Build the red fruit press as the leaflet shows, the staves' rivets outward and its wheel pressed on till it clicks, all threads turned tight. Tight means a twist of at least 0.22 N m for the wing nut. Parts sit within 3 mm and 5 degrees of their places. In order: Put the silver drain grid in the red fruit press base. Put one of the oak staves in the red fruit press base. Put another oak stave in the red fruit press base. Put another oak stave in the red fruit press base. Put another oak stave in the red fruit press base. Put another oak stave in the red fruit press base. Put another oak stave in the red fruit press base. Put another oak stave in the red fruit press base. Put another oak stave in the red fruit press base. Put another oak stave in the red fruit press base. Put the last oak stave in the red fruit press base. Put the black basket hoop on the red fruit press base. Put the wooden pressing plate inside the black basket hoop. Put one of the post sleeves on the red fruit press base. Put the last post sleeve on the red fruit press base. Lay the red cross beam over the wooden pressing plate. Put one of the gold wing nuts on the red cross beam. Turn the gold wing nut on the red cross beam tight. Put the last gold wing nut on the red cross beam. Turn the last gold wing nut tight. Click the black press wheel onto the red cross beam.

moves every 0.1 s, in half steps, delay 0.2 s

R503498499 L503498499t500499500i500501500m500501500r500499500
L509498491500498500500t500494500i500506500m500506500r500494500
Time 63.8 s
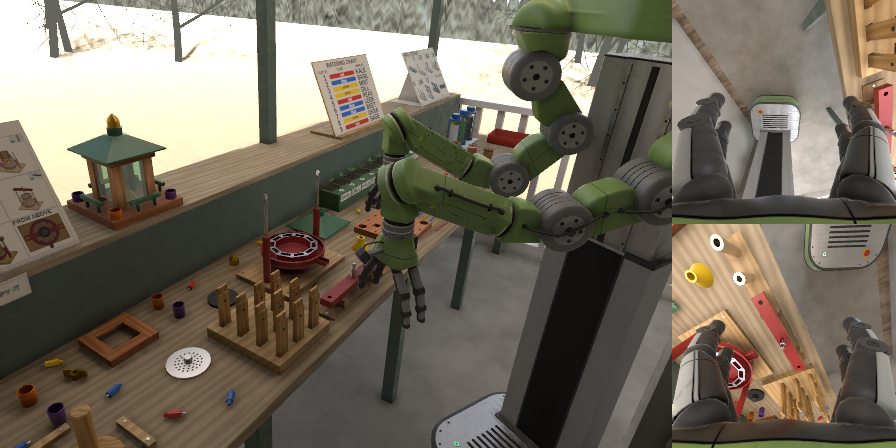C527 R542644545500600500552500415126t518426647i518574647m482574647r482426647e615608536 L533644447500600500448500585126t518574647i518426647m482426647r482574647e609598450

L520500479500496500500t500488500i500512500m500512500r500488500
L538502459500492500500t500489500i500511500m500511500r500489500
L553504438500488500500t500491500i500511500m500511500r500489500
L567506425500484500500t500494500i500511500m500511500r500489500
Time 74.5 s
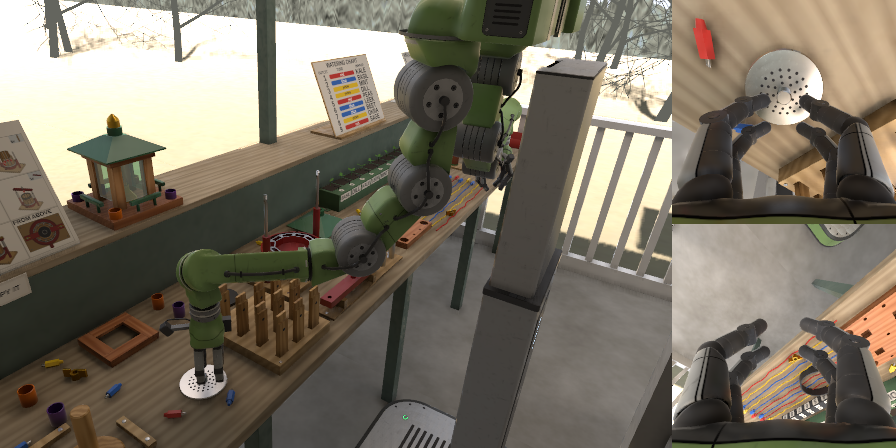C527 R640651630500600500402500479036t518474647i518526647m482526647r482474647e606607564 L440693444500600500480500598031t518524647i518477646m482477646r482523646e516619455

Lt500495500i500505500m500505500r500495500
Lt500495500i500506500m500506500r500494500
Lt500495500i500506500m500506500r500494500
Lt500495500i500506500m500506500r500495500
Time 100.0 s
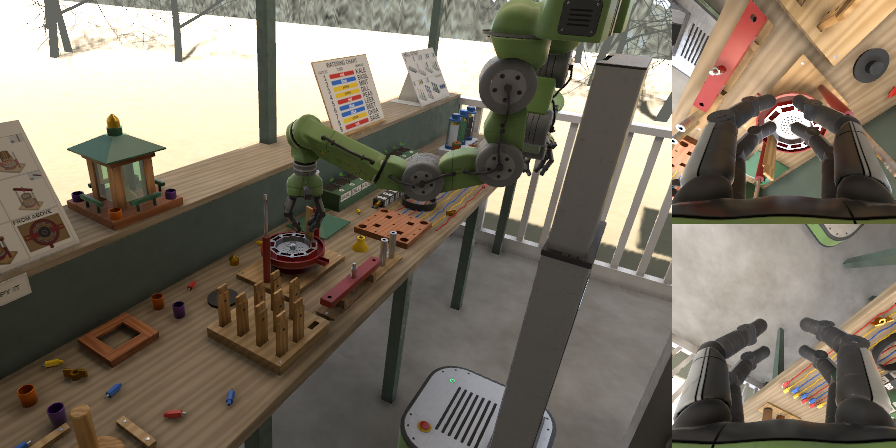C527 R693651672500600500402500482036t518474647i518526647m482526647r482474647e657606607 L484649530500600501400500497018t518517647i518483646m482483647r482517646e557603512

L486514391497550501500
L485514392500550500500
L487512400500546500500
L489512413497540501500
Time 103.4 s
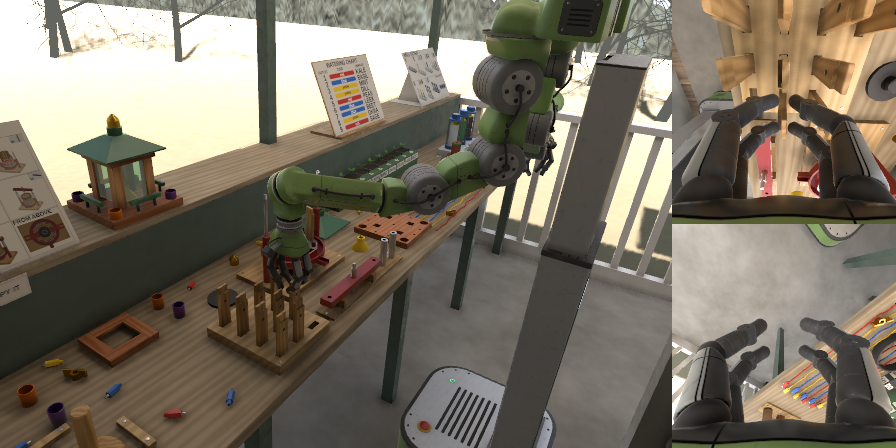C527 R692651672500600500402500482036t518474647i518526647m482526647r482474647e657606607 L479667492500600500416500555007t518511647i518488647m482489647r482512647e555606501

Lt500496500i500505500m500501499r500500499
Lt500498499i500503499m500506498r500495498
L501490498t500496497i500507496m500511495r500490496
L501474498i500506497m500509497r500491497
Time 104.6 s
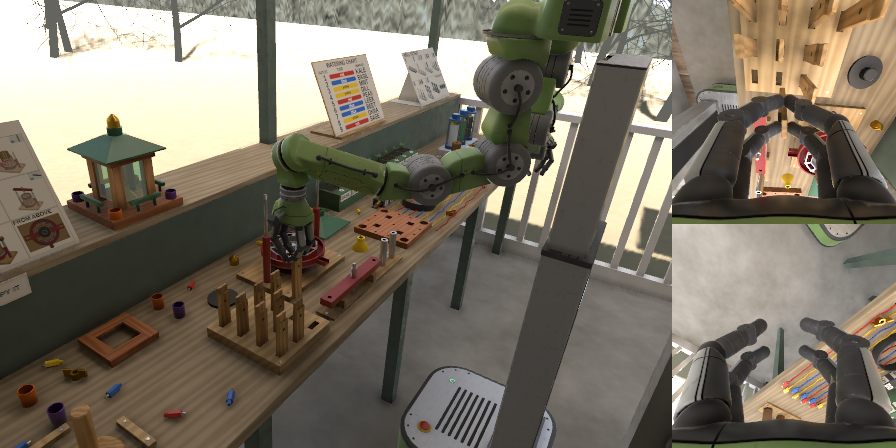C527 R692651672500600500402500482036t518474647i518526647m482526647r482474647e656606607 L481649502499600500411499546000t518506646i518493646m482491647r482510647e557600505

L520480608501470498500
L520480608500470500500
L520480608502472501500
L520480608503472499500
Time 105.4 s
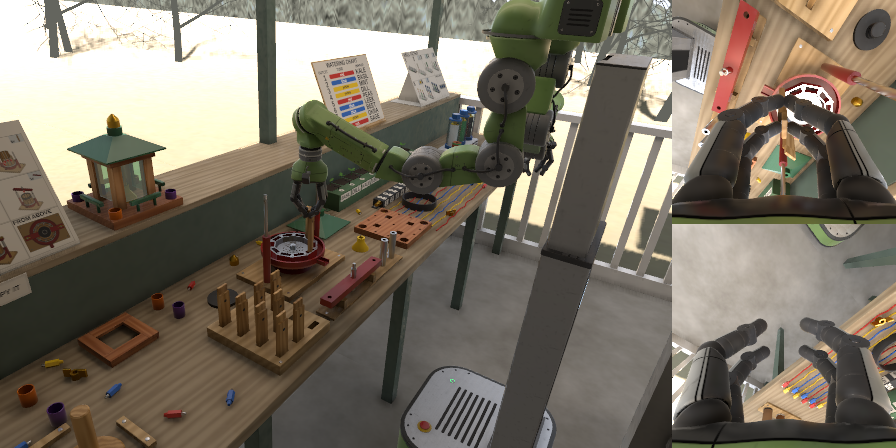C527 R692651672500600500402500482036t518474647i518526647m482526647r482474647e656606607 L488641545500600499400500508000t518506646i518493646m482491647r482510647e557600518

L509512534502490501500
L504522514
L501520503
hold
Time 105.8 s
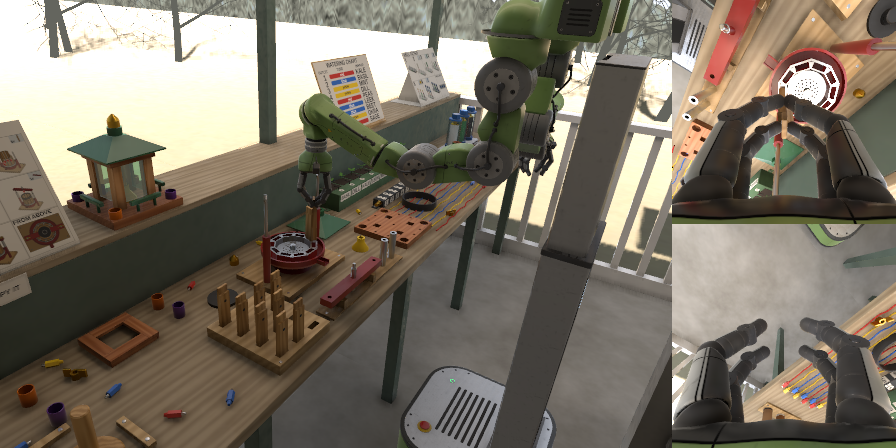C527 R693651672500600500402500482036t518474647i518526647m482526647r482474647e657606607 L491641559500600499400500496000t518506646i518493646m482491647r482510647e556600524

hold
hold
hold
hold
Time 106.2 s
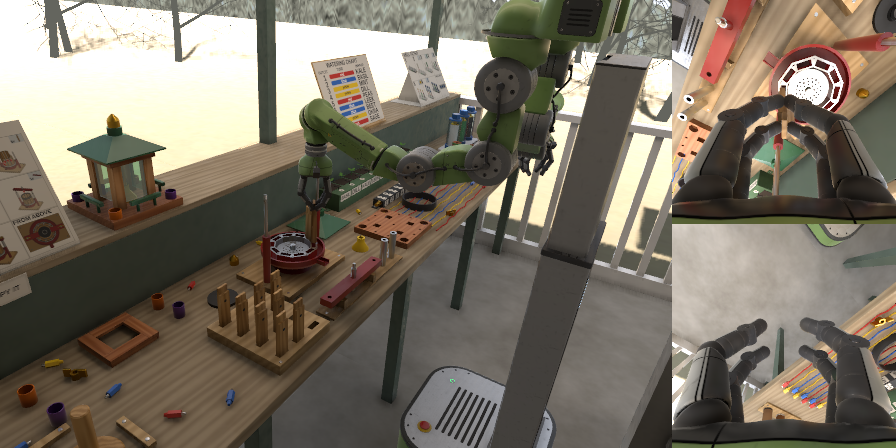C527 R692651672500600500402500482036t518474647i518526647m482526647r482474647e657606607 L491644559500600500400500496000t518506646i518493646m482491647r482510647e556602524

hold
L500500496
hold
hold
hold
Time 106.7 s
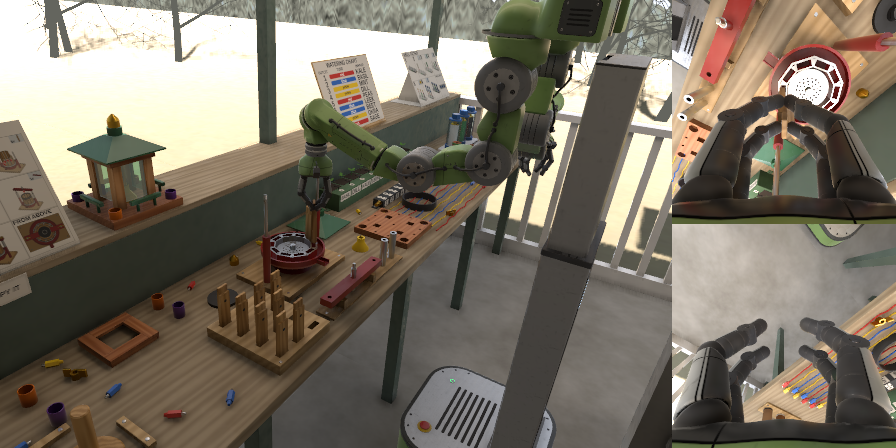C527 R693651672500600500402500482036t518474647i518526647m482526647r482474647e657606607 L491644559500600500400500496000t518506646i518493646m482491647r482510647e556602524

hold
L499506497
L499514497501498503500
L501516498
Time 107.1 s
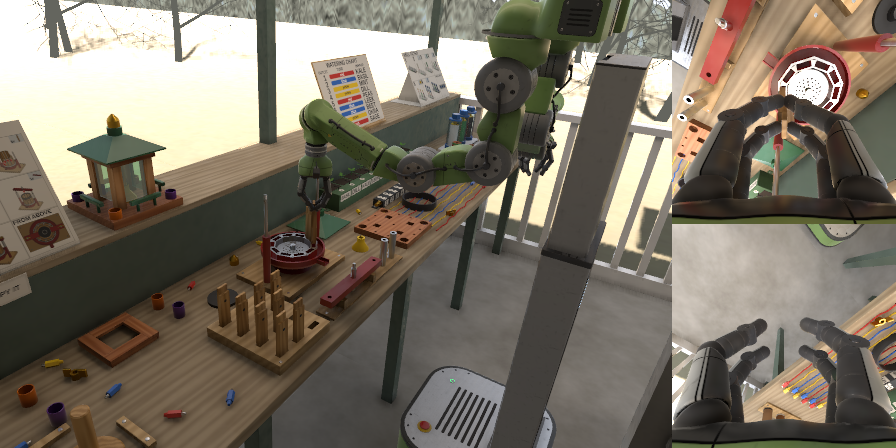C527 R693651672500600500402500482036t518474647i518526647m482526647r482474647e657606607 L491644559500600500400500496000t518506646i518493646m482491647r482510647e556602524

L502514496
L502512496
L501512498
L501508498
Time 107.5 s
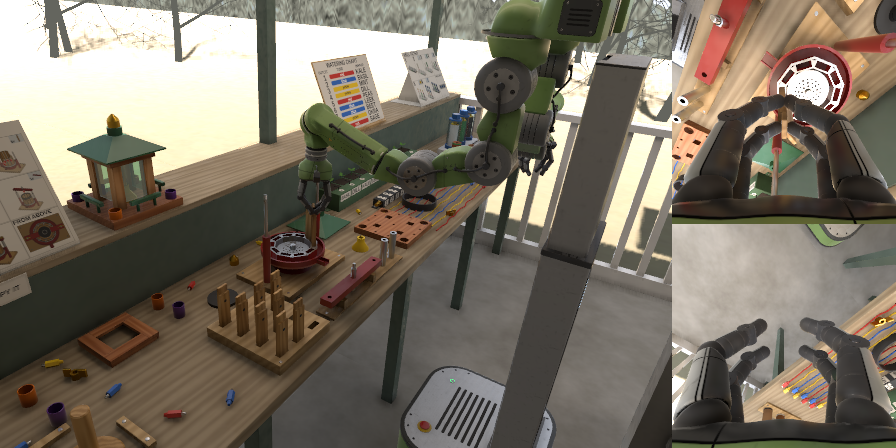C527 R692651672500600500402500482036t518474647i518526647m482526647r482474647e657606607 L490647559499600500400499495000t518506646i518493646m482491647r482510647e557604524

hold
hold
hold
L501506498
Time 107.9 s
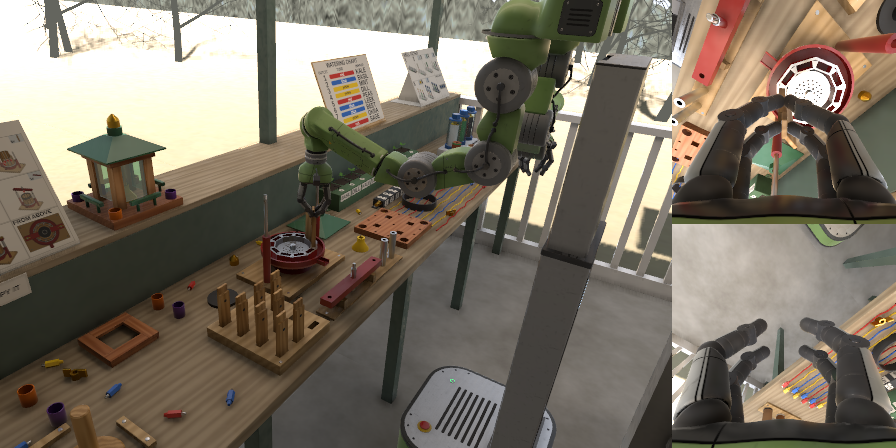C527 R692651672500600500402500482036t518474647i518526647m482526647r482474647e657606607 L490649559499600500400499495000t518506646i518493646m482491647r482510647e557605523

L501514498
L501518498
L501516498
Lt500501499i500500499m500504498r500496498
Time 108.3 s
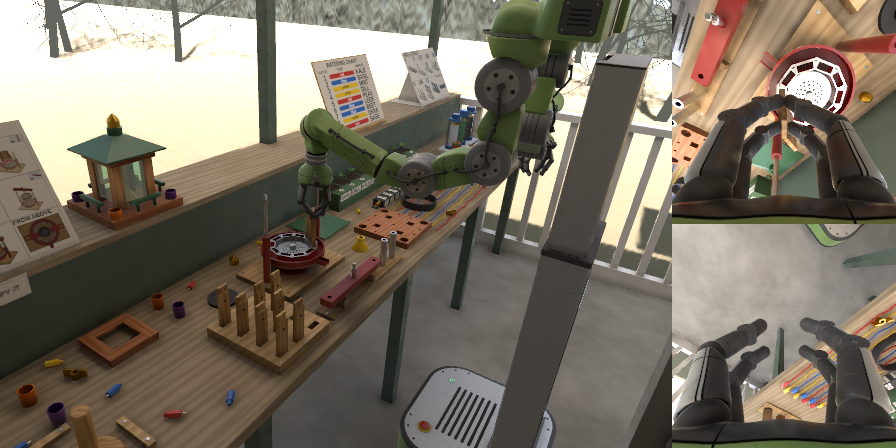C527 R693651672500600500402500482036t518474647i518526647m482526647r482474647e657606607 L490650559499600500400499495000t518506646i518493646m482491647r482510647e557606523

Lt500506500i500495500m500498499r500501499
Lt500509501i500492501m500494500r500505500
Lm500494500r500505500
Lm500495500
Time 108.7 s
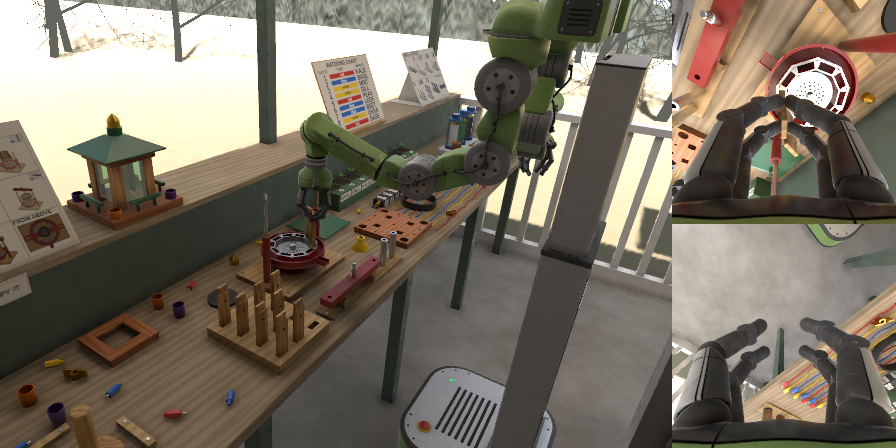C527 R693651672500600500402500482036t518474647i518526647m482526647r482474647e657606607 L490652559499600500400499495000t518508646i518492645m482490647r482511647e557607523

Lt500501500
Li500499500m500499500
L501496498
L501482498
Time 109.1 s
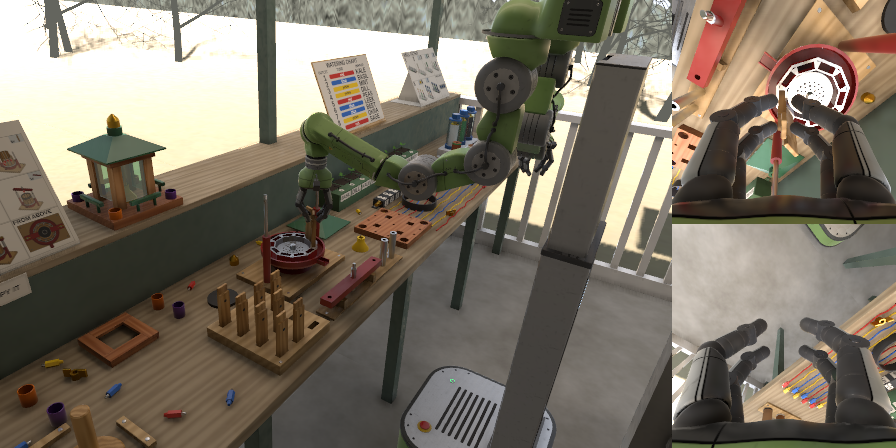C527 R693651672500600500402500482036t518474647i518526647m482526647r482474647e657606607 L490652559499600500400499495014t518515647i518485647m482484647r482516647e557607523

L500468496500502500500
L498460487500504500500
L493464476500506500500t500502500i500498500m500499500r500501500
L483482455501512498500
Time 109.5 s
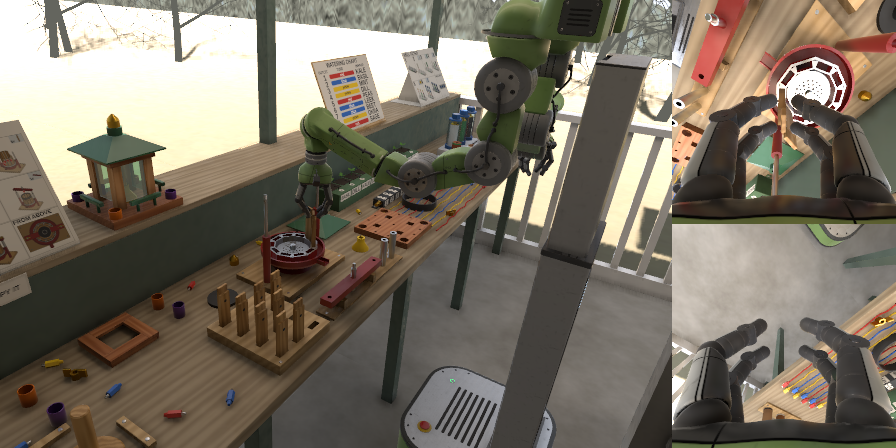C527 R693651672500600500402500482036t518474647i518526647m482526647r482474647e657606607 L490647558498600500400498496014t518515647i518485647m482484647r482516647e557605523

L472502433501520498500
L464514411500526500500
L459518397500530500500
L458518392498532499500
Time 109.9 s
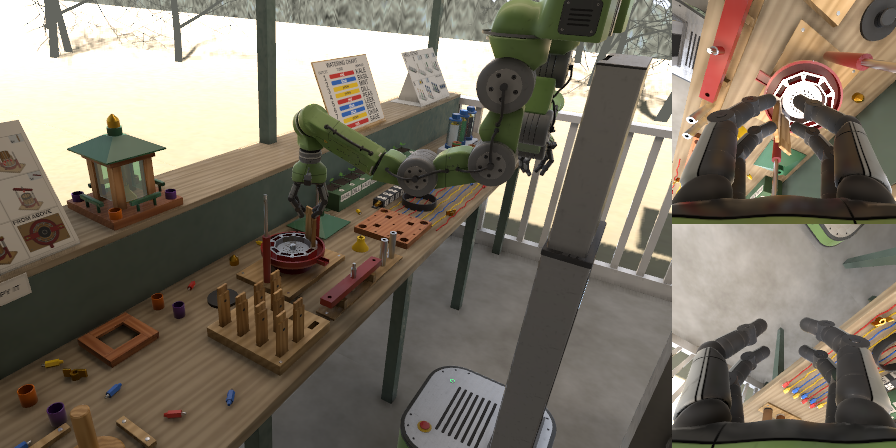C527 R693651672500600500402500482036t518474647i518526647m482526647r482474647e657606607 L486646548499600501400499507018t518517647i518483647m482483647r482517647e555603520

L456518391498532499500
L456518391499532502500
L458518392499532502500
L459516394499532502500
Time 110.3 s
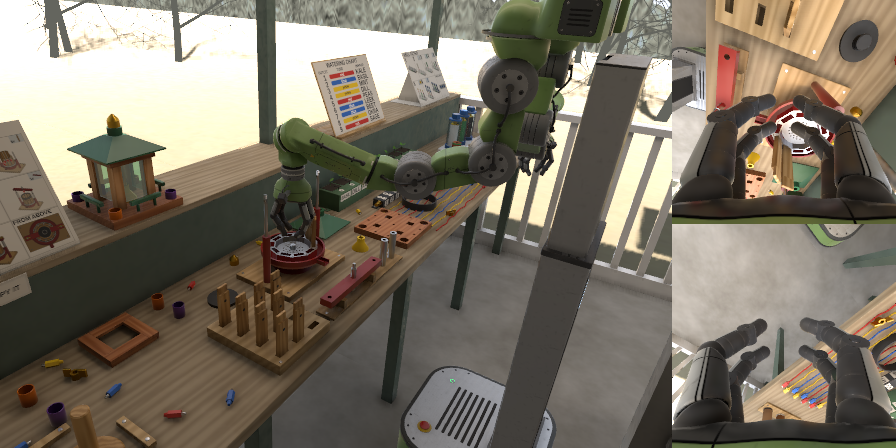C527 R692651672500600500402500482036t518474647i518526647m482526647r482474647e657606607 L477650526500600501404500530018t518517647i518483647m482483647r482517647e551602513

L461516402497530501500e469480468
L469520422497524501500
L479524446499516502500
L491530470499508502500
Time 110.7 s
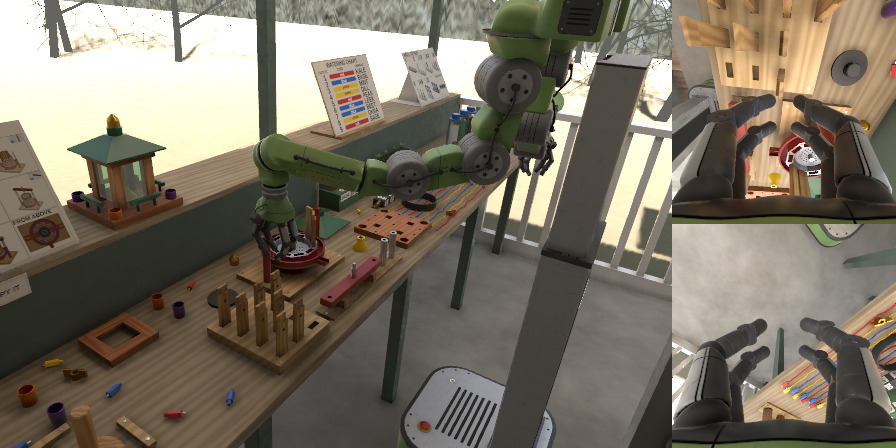C527 R692650672500600500402500482036t518474647i518526647m482526647r482474647e657605607 L468654505501600500413501550018t518517647i518483647m482483647r482517647e545599506

L498528490
L503520499
hold
hold
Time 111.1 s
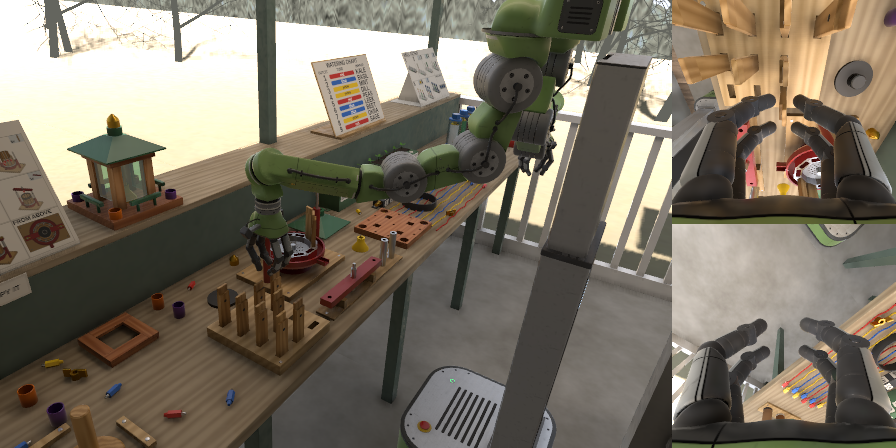C527 R692651672500600500402500482036t518474647i518526647m482526647r482474647e656605606 L466660500501600500416501555018t518517647i518483647m482483647r482517647e542599503

hold
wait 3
L502498501
hold
hold
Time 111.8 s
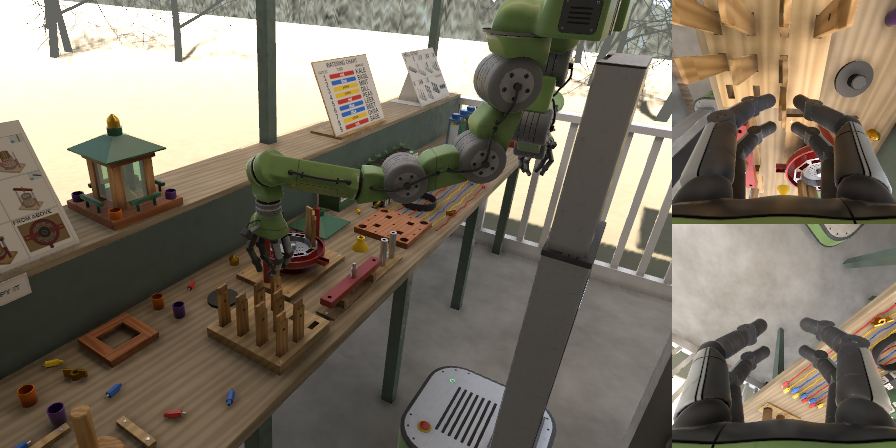C527 R692651672500600500402500482036t518474647i518526647m482526647r482474647e656605606 L466660500500600500416500555018t518517647i518483647m482483647r482517647e543600503

hold
L501514498
L501526498502502501500
L503530499
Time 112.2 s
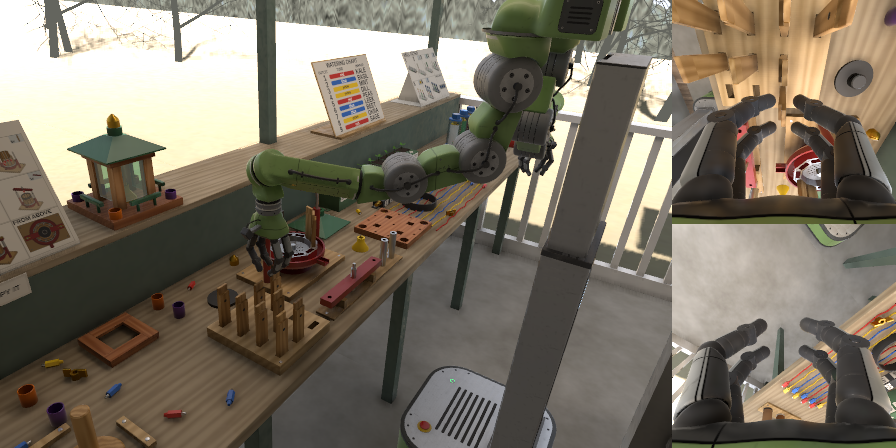C527 R692651672500600500402500482036t518474647i518526647m482526647r482474647e656605606 L466660500500600500416500555018t518517647i518483647m482483647r482517647e543600503

L501526498
L501516498499500502500
hold
hold
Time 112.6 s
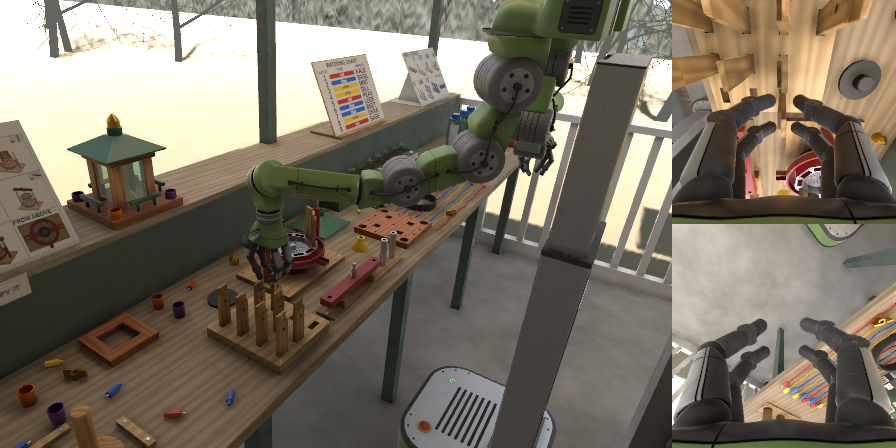C527 R692651672500600500402500482036t518474647i518526647m482526647r482474647e656605606 L466667500500600500417500555018t518517647i518483647m482483647r482517647e543602503

Lt500497500i500503500m500503500r500496500
Lt500495500i500505500m500506500r500494500
Lt500495500i500505500r500494500
L503500499t500495500i500505500m500506500r500494500
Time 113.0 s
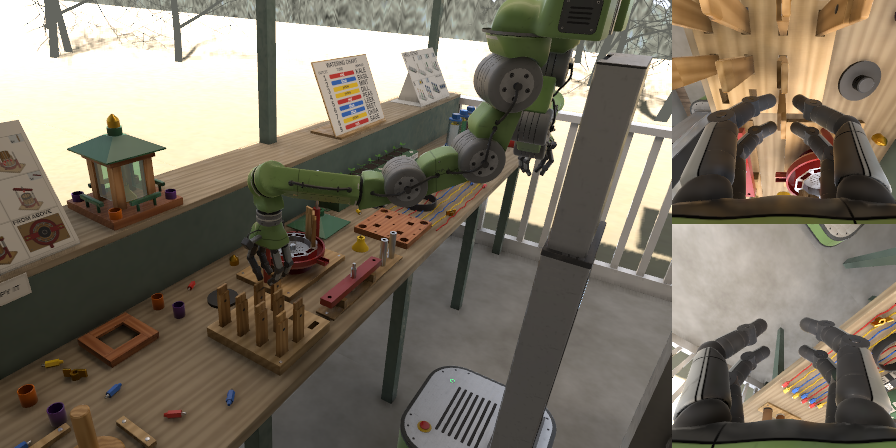C527 R692651672500600500402500482036t518474647i518526647m482526647r482474647e656605606 L466667500500600500417500555015t518515647i518484647m482485647r482515647e543602503

Lt500495500i500505500m500506500r500494500
Lt500495500i500505500m500503500r500497500
L501496498t500495500i500505500m500501499r500499499
L501484498t500499499i500501499m500504498r500496498
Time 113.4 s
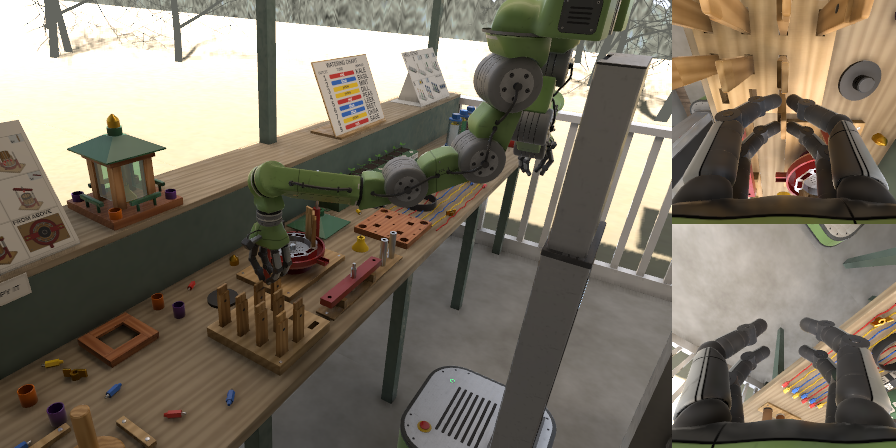C527 R692651672500600500402500482036t518474647i518526647m482526647r482474647e656605606 L466667500500600500417500555002t518509647i518490647m482490648r482510648e543602503

L501468498t500497498i500505497m500509496r500490496
L502444501t500494496i500510495m500514494r500485494
L507430508t500492496i500512494m500517493r500483493
L513430527t500498499i500503499m500508497r500493497
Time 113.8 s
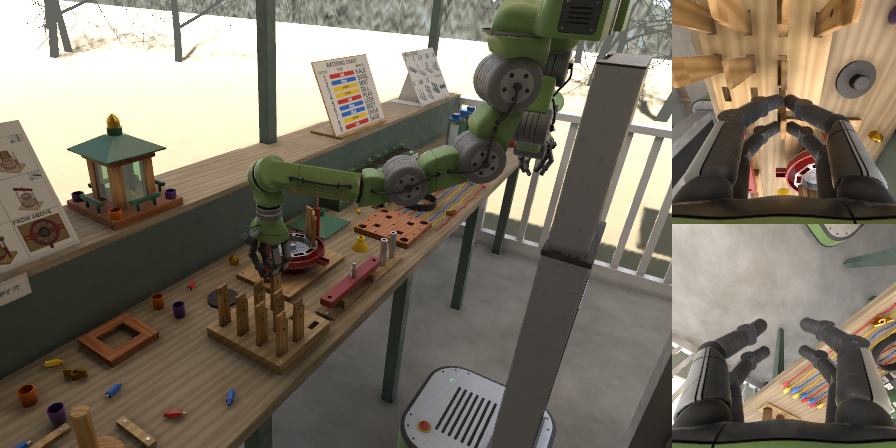C527 R692651672500600500402500482036t518474647i518526647m482526647r482474647e656605606 L466662500499600500417499555000t518506646i518493646m482490647r482509647e543601503

L519442549r500493497
L529458574t500499499i500502499
L535470591t500499499
L541476598
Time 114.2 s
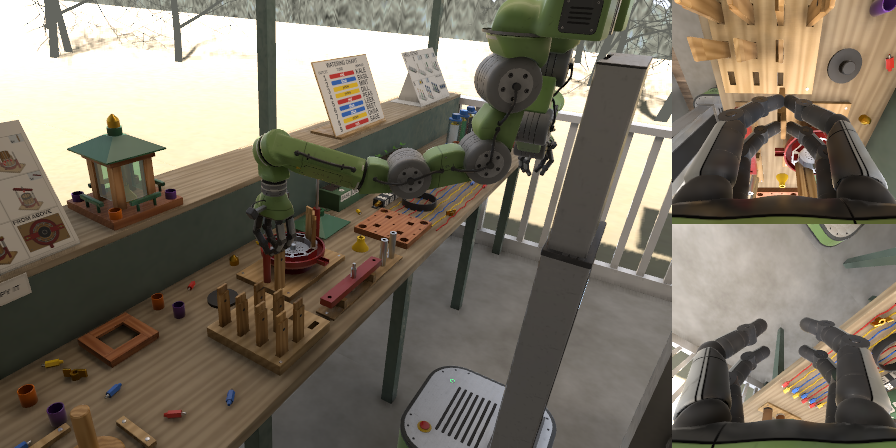C527 R692651672500600500402500482036t518474647i518526647m482526647r482474647e656605606 L469649507499600500417499555000t518506646i518493646m482490647r482509647e545598505

L540476600
L540476600t500497500i500503499
L539476598
L535478591
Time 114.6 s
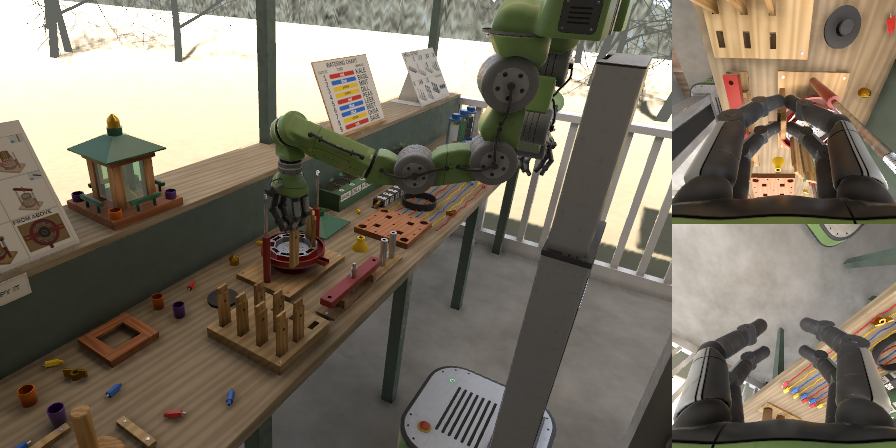C527 R692651672500600500402500482036t518474647i518526647m482526647r482474647e656605606 L476644528499600500417499555000t518507646i518493645m482490647r482509647e550598512

L532482580t500498499
L525492561
L518504543
L509516521
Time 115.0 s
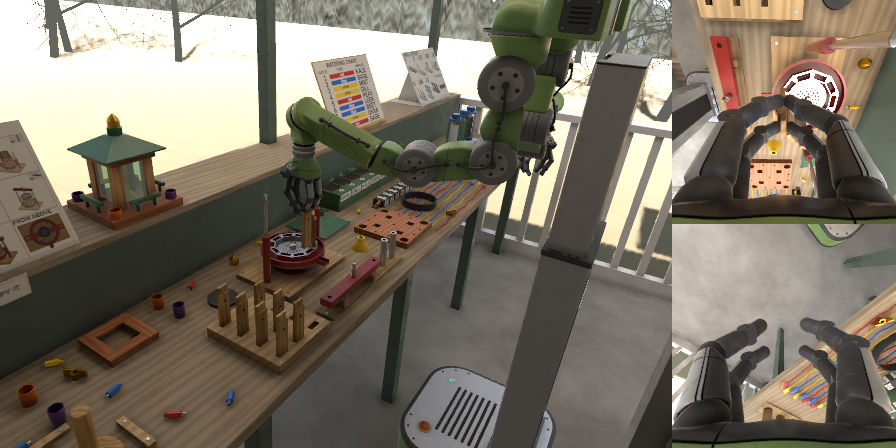C527 R692651672500600500402500482036t518474647i518526647m482526647r482474647e656605606 L484640547499600499417500555000t518506646i518493646m482490647r482509647e553597519

L503522506
L503518499
hold
hold
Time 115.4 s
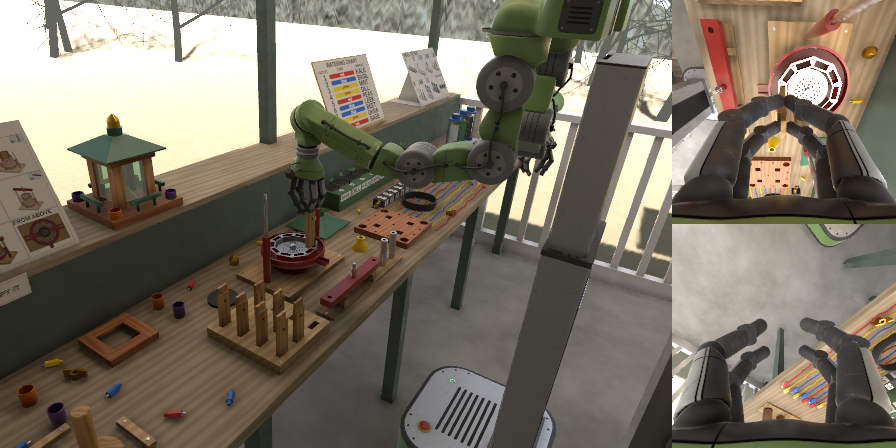C527 R692651672500600500402500482036t518474647i518526647m482526647r482474647e656605606 L485644551500600500417500555000t518506646i518493646m482490647r482509647e554599521

hold
hold
hold
L499506497
L498514499
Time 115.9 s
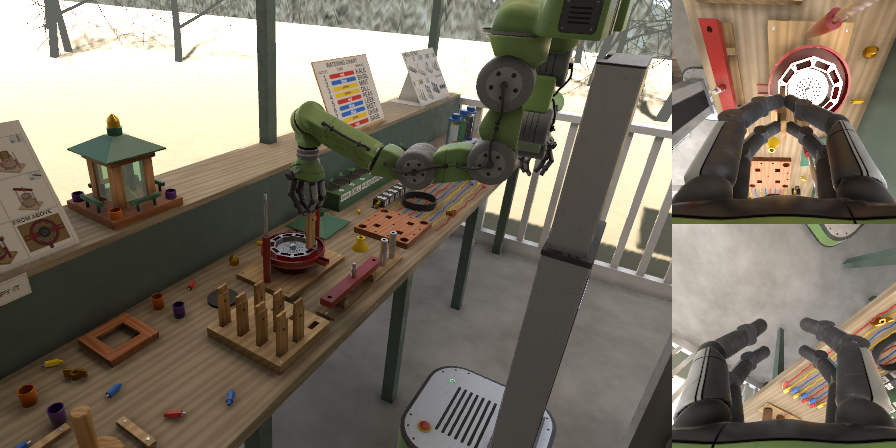C527 R693651672500600500402500482036t518474647i518526647m482526647r482474647e656605606 L485644551500600500417500555000t518506646i518493646m482490647r482509647e554599521

L498516499
L499514497
L502512496
L502512496501500498500
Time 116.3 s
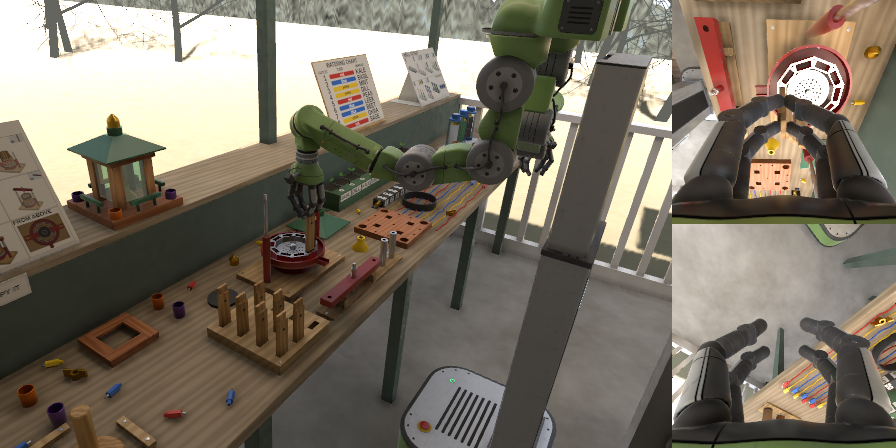C527 R692651672500600500402500482036t518474647i518526647m482526647r482474647e656605606 L485647551500600500417500555000t518506646i518493646m482490647r482509647e554600521

hold
L501506498
L501504498
hold
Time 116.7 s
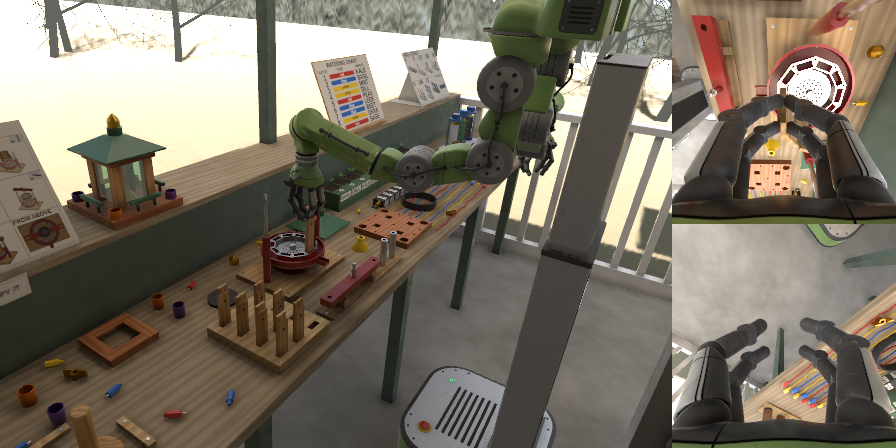C527 R693651672500600500402500482036t518474647i518526647m482526647r482474647e656605606 L485648551500600500417500555000t518506646i518493646m482490647r482509647e554601521

L502502496
L502496496
L502486496
L501480498
L501480498
L501488498
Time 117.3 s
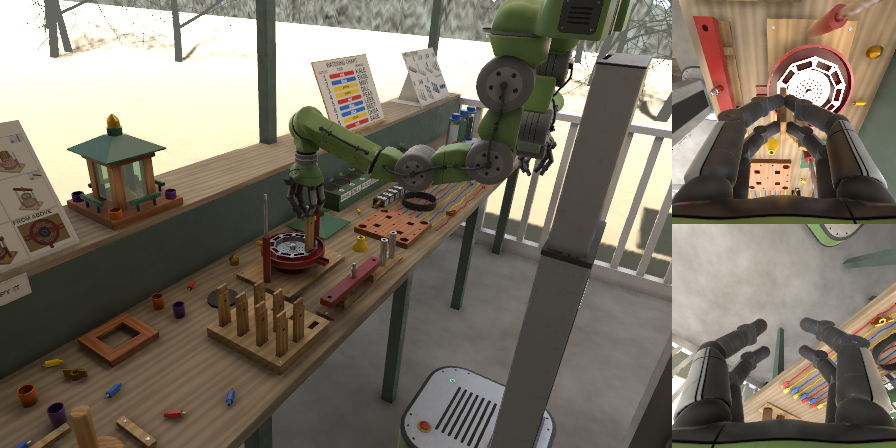C527 R692651672500600500402500482036t518474647i518526647m482526647r482474647e656605606 L485646551500600500417500555000t518506646i518493646m482490647r482509647e554600521

hold
hold
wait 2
L502498496
hold
